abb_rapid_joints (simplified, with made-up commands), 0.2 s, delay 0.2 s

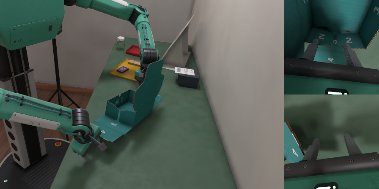R joints 78 35 -113 87 98 -45 41, 587 -135 33, -4 35 -94, 8 -93 -35, 60. L joints 63 52 -85 101 70 -77 -37, 554 291 83, 1 0 -100, -100 -5 -1, 63. Torso joints 839. Base. Camera 1031 -611 731, -40 74 -54, 84 53 11
T_ROB_R: MoveAbsJ [77.9,34.7,-113.1,86.8,98.4,-45.3,40.7], v10, fine, tool0;
T_ROB_R: g_MoveTo 60.4;
T_ROB_L: MoveAbsJ [62.9,52.4,-84.8,101.0,69.8,-76.6,-37.1], v10, fine, tool0;
T_ROB_L: g_MoveTo 62.9;
Set_torso [839.2];
Set_base [0.0,0.0,0.0];

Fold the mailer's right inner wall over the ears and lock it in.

T_ROB_R: MoveAbsJ [85.4,30.5,-115.8,91.1,95.9,-50.7,51.3], v200, fine, tool0;
T_ROB_L: MoveAbsJ [62.7,50.4,-85.1,100.1,69.8,-77.2,-35.9], v40, fine, tool0;
T_ROB_L: g_MoveTo 62.8;
Set_base [-0.1,0.0,0.0];
